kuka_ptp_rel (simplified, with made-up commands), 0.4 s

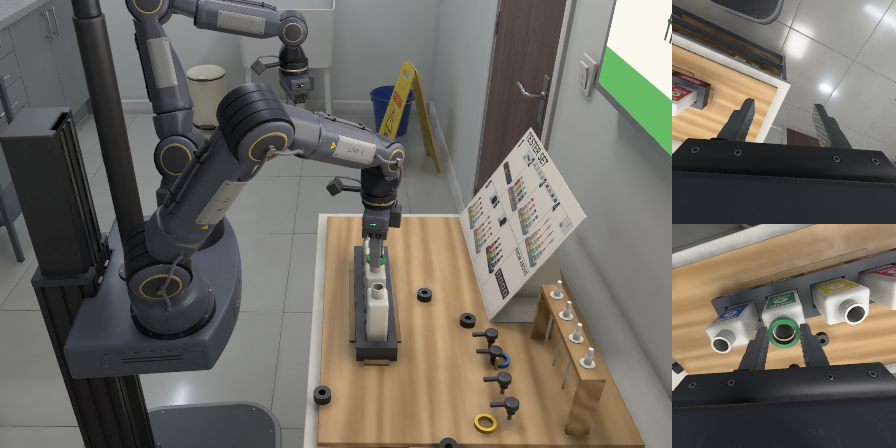R joints -10 35 14 96 -30 62 55, 463 -88 175, 0 0 -100, 26 97 0, 36. L joints -9 -8 -15 109 -22 78 12, 320 329 295, 0 0 -100, -23 97 0, 67. Torso joints 539. Base. Camera 292 -1119 907, 7 84 -53, 100 -9 0

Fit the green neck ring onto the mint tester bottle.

R: PTP_REL {A1 0.05, A2 0.91, A3 -0.42, A4 0.48, A5 -0.47, A6 -1.38, A7 0.36}
R: GRIP(24.0)
